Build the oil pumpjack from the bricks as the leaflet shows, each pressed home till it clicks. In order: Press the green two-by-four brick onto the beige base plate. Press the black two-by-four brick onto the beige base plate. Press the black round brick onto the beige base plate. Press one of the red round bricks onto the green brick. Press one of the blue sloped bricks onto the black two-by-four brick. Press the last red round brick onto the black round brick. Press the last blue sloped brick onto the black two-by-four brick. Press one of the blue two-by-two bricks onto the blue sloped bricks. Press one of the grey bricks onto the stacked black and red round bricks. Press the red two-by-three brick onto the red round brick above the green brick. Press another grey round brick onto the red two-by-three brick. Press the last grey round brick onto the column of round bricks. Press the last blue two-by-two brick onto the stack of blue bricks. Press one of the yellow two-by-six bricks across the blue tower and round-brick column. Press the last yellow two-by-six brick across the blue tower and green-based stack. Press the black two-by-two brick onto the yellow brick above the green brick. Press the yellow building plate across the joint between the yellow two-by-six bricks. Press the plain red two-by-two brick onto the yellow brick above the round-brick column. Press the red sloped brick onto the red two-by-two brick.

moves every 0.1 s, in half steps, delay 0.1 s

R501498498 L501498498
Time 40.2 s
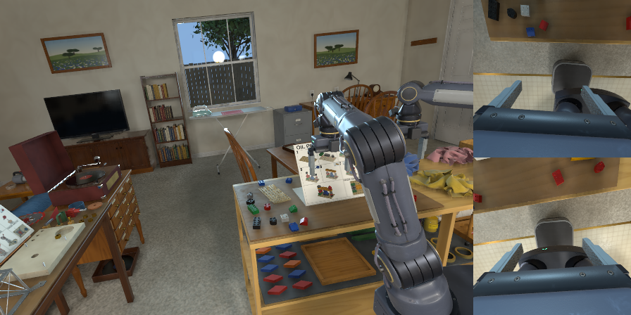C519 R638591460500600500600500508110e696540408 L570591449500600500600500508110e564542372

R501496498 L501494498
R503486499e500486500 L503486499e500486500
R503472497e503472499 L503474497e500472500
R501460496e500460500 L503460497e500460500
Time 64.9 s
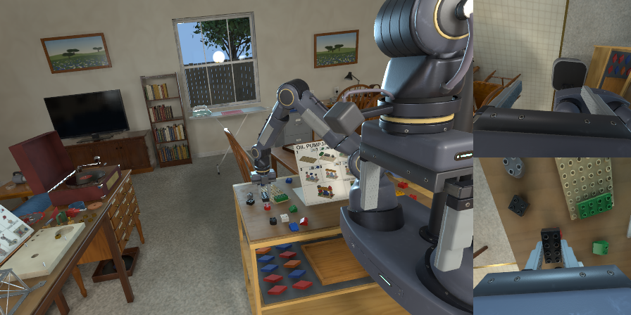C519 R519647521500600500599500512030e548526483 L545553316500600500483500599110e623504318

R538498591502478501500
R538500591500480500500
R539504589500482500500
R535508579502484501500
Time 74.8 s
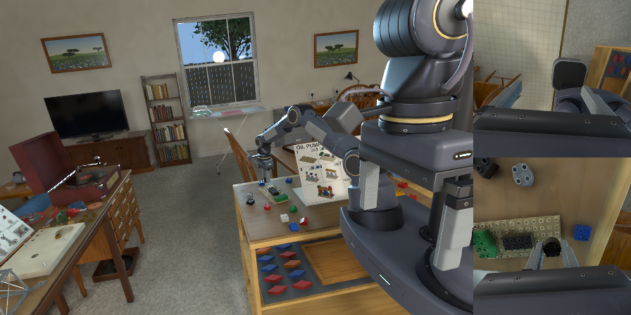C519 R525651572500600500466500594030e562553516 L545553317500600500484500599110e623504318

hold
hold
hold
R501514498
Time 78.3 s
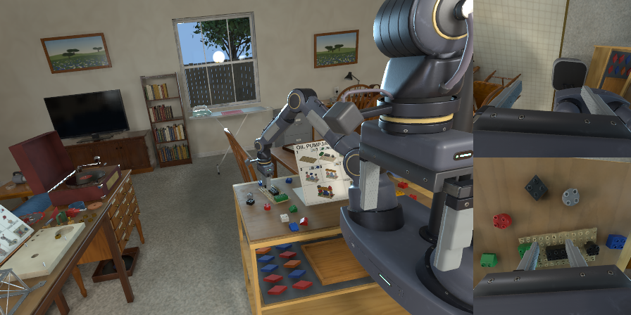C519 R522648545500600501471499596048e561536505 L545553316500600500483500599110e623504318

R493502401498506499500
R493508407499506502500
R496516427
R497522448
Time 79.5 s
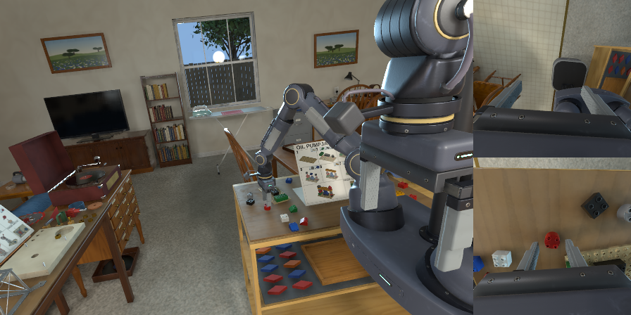C519 R520656519500600500476500597048e556530496 L545553316500600500483500599110e623504318

R502524501500500500460
R502514499500500500460
R502506499500500500460
hold
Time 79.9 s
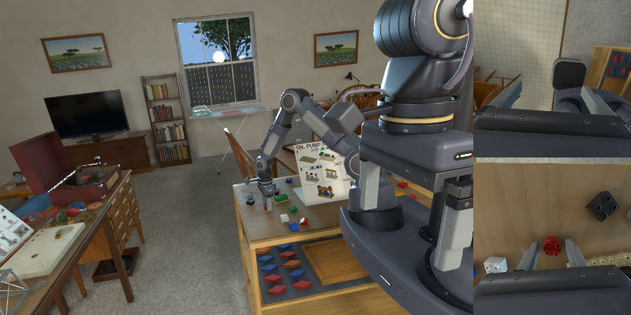C519 R520661519500600500476500597044e553535498 L545553316500600500483500599110e623504318

R502500499500500500463
hold
hold
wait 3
R502484499
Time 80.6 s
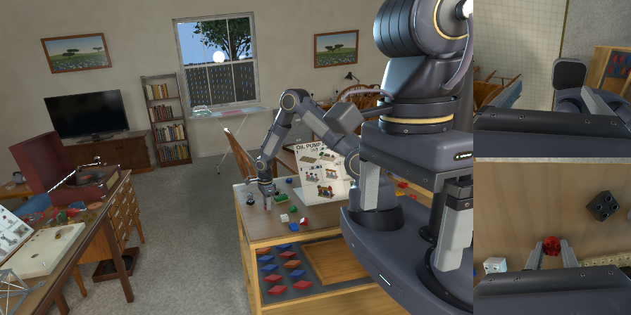C519 R520661519500600500476500597030e553535498 L545553316500600500484500599110e623504318

R501468496
R501448482
R502440459
R504448431500502500500
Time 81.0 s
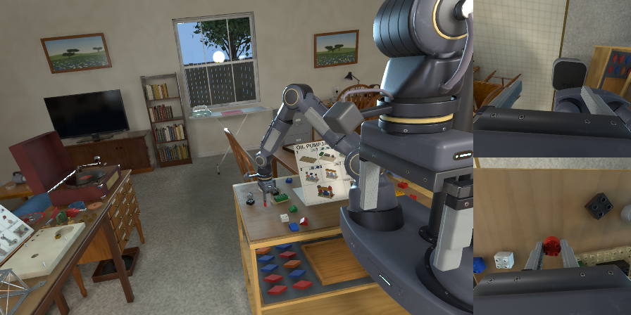C519 R520654516500600500476500597030e555530495 L545553316500600500483500599110e623504318

R503464408500504500500
R502474395500504500500
R503480393500504500500
R505482394498504499500
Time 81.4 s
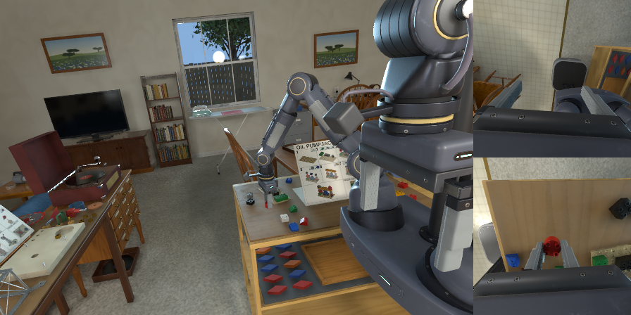C519 R520647497500600500479499598030e557521485 L545553316500600500483500599110e623504318

R505484394498504499500
R504486396500504500500
R503486393500504500500
R503488400
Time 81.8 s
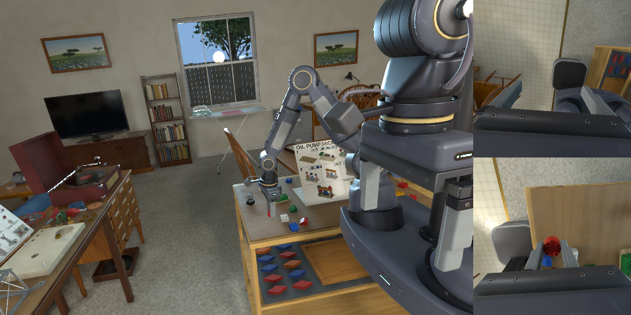C519 R521643474500600500482499598030e557516474 L545553316500600500483500599110e623504318

R503488408498502499500
R504490422
R503492441
R502494459
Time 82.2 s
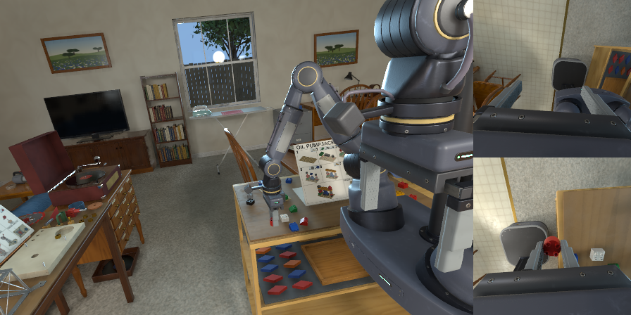C519 R521641456500600500483500599030e555513464 L545553316500600500484500599110e623504318

R502496478
R503498490500502500500
hold
hold
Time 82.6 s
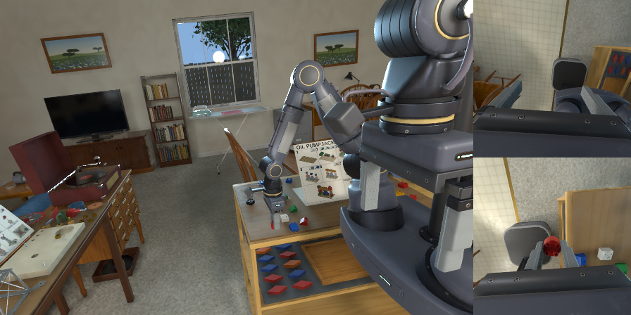C519 R521641452500600500484500599030e555512461 L545553316500600500484500599110e623504318

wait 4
R501500502
hold
hold
hold
B503501499
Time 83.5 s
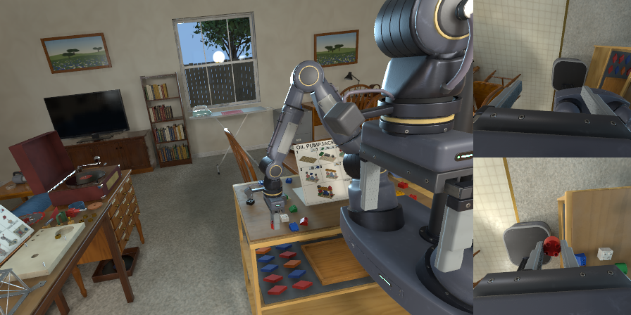C519 R521641452500600500484500599030e555512461 L545553316500600500484500599110e623504318

B510502496
B521505491
B533508486
B543510481
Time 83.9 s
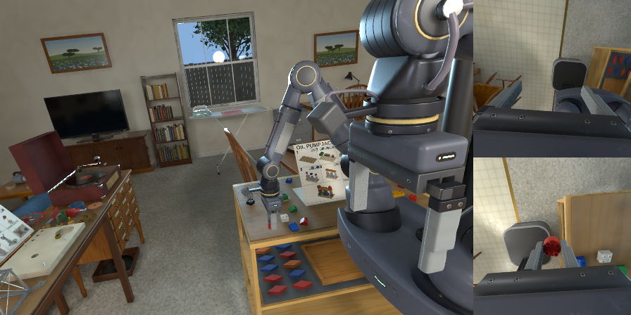C519 R517641452500600500486500599030e552512460 L539552315500600500485500599110e618504316

R497500497 B551512478
B557513475
B563514472
B565514472
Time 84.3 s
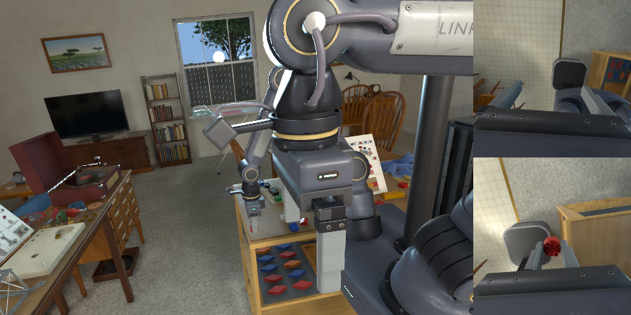C519 R499641450500600500492500600030e536512456 L512553312500600500492500600110e593504308

B566515471
B564514472
B560514474
B554512477
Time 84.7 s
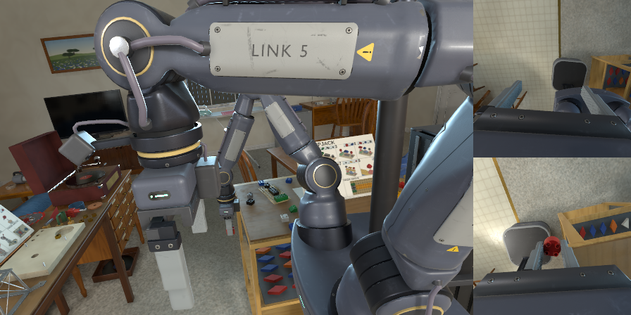C519 R477641449500600500501500600030e514512453 L478553312500600500501500600110e559504301

B546511479
B539509483
B527506488
B516503493
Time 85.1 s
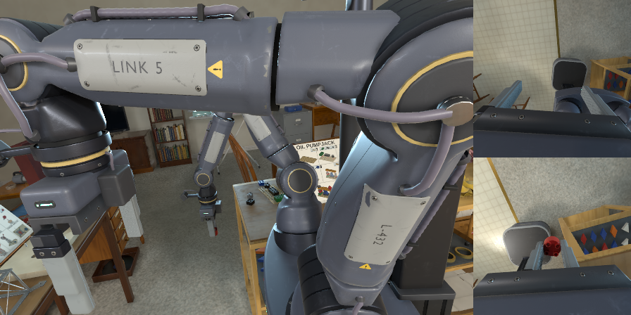C519 R462641450500600500506500600030e499512452 L455553313500600500506500600110e534504297

B506502495
B499501488
B497500474
B497500458
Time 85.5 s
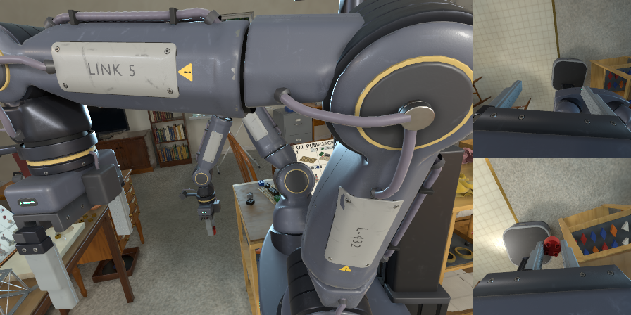C519 R463641452500600500510500600030e497512452 L452552315500600500509500600110e528504297

B497501445
B496502436
B495502429
B495501429
